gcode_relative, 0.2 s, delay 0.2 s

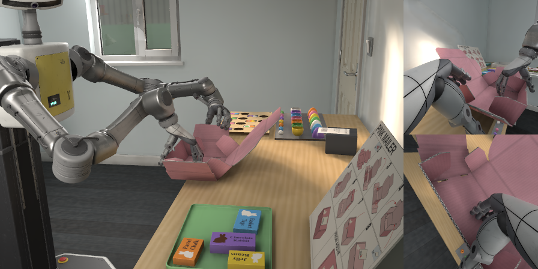R 582 -68 870, -19 -10 -98, 89 41 -22, 104, tips 9 -12 132, 25 112 135, 6 110 134, -11 113 131. L 654 168 930, -18 -75 -64, -70 56 -45, 104, tips 9 10 133, 25 -112 135, 6 -112 136, -11 -113 132. Base. Camera 924 -1342 1347, -19 94 -28, 98 19 -3

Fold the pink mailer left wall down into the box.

T1 M100 (thumb) 0.3 1.1 0.2
T2 G91 G1 X17.5 Y-0.1 Z-7.1 A-1.3 B13.4 C2.9 S103.7
